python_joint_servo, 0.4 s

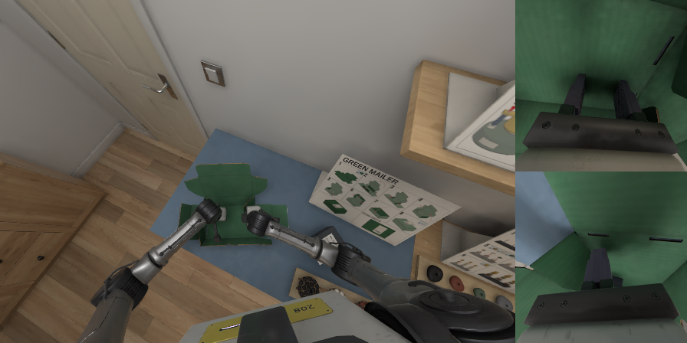R joints 3 13 -55 100 -3 -71 -25, 328 4 36, 36 17 -91, -93 16 -34, 0. L joints 16 30 -59 98 29 -81 45, 346 150 15, 0 0 -100, 17 99 0, 45. Torso joints 629. Base. Head -12 69. Camera 215 -11 852, 36 -7 -93, -20 -98 0
right.servo_j([0.047, 0.225, -0.958, 1.752, -0.047, -1.236, -0.441])
right.gripper.move(0.000)
left.servo_j([0.281, 0.527, -1.038, 1.704, 0.513, -1.405, 0.784])
left.gripper.move(0.045)
torso.move(0.629)
base.move(0.000, 0.000, 0.000)
head.move(-0.201, 1.200)

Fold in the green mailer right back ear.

right.servo_j([0.093, 0.119, -0.986, 1.617, -0.202, -1.309, -0.394])
left.servo_j([0.272, 0.522, -1.045, 1.671, 0.503, -1.376, 0.778])
left.gripper.move(0.046)
torso.move(0.628)
